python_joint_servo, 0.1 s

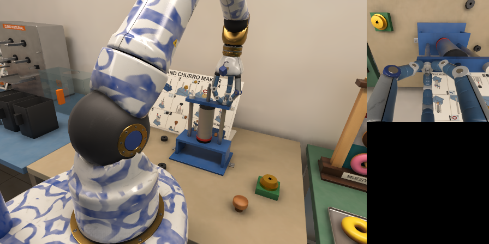R joints 18 30 15 89 -9 62 -60, 555 -63 258, -1 0 -100, 51 86 -1, 17, tips 0 -18 147, 13 8 147, -15 8 147. Torso joints 579. Base. Camera -162 -204 511, 83 34 -44, 40 -91 5
arm.servo_j([0.306, 0.532, 0.256, 1.552, -0.150, 1.084, -1.053])
arm.gripper.move(0.017)
arm.move_thumb(0.000, -0.018, 0.147)
arm.move_index(0.013, 0.008, 0.147)
arm.move_middle(-0.015, 0.008, 0.147)
torso.move(0.579)
base.move(0.000, 0.000, 0.000)

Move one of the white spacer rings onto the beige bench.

arm.servo_j([0.309, 0.498, 0.261, 1.515, -0.140, 1.151, -1.061])
arm.gripper.move(0.002)
arm.move_thumb(0.000, -0.013, 0.145)
arm.move_index(0.008, 0.005, 0.144)
arm.move_middle(-0.009, 0.005, 0.144)
